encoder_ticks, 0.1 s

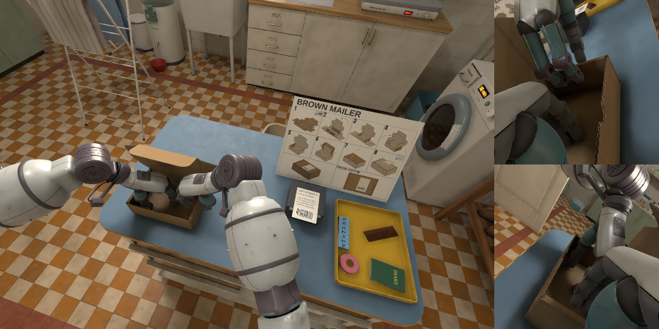R joints 69 30 -41 87 82 -80 -55, 739 -77 73, 3 8 -100, -2 100 8, 35, tips 21 31 153, 30 86 154, 6 86 154. L joints 68 35 -53 96 62 -63 -12, 731 61 23, -1 0 -100, -54 84 0, 51, tips 22 -21 153, 30 -92 154, 6 -92 154. Torso joints 469. Base. Camera 443 -297 730, 60 14 -79, 28 -96 5
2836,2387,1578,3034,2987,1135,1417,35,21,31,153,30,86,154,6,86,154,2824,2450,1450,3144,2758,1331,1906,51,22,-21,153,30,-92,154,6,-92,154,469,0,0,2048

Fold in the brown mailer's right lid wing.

2819,2414,1608,3106,2994,1157,1427,36,21,30,154,30,86,155,6,87,154,2816,2449,1447,3138,2750,1344,1899,36,22,-25,153,30,-91,154,6,-93,154,468,0,0,2048
